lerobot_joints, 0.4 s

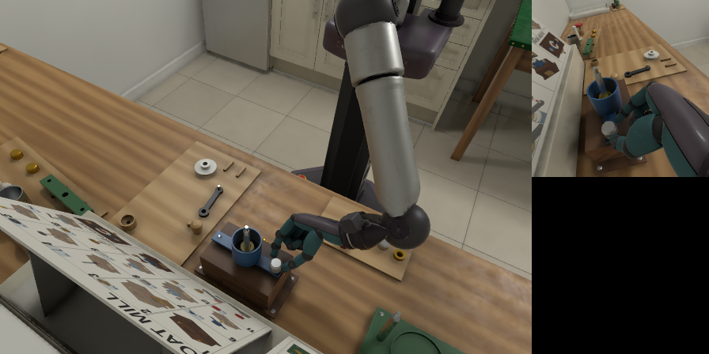R joints -12 81 31 57 93 -88 17, 678 93 107, 63 -32 -71, -46 -89 0, 9, tips 12 28 124, 15 61 125, 6 44 74, -10 40 66, -22 39 60. Torso joints 798. Base. Camera 1005 240 730, -58 -33 -74, -52 85 3
{"j1.pos": -11.7, "j2.pos": 81.3, "j3.pos": 30.9, "j4.pos": 57.2, "j5.pos": 93.4, "j6.pos": -87.5, "j7.pos": 16.5, "grip.pos": 10, "thumb_x.pos": 11.6, "thumb_y.pos": 27.9, "thumb_z.pos": 124.5, "index_x.pos": 15.4, "index_y.pos": 61.1, "index_z.pos": 125.2, "middle_x.pos": 5.8, "middle_y.pos": 43.8, "middle_z.pos": 74.1, "ring_x.pos": -9.6, "ring_y.pos": 40.3, "ring_z.pos": 65.9, "little_x.pos": -21.7, "little_y.pos": 39.1, "little_z.pos": 59.7, "t1.pos": 797.8, "forward.pos": 0.0, "left.pos": 0.0, "turn_left.pos": 0.0}

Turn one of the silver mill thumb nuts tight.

{"j1.pos": -13.6, "j2.pos": 84.9, "j3.pos": 30.8, "j4.pos": 47.6, "j5.pos": 93.4, "j6.pos": -88.2, "j7.pos": 11.1, "grip.pos": 4, "thumb_x.pos": 16.9, "thumb_y.pos": 34.2, "thumb_z.pos": 124.3, "index_x.pos": 15.3, "index_y.pos": 61.3, "index_z.pos": 125.2, "middle_x.pos": 5.7, "middle_y.pos": 43.8, "middle_z.pos": 74.2, "ring_x.pos": -9.7, "ring_y.pos": 40.4, "ring_z.pos": 66.7, "little_x.pos": -21.5, "little_y.pos": 39.2, "little_z.pos": 59.7, "t1.pos": 797.7, "forward.pos": 0.2, "left.pos": -0.2, "turn_left.pos": -0.1}
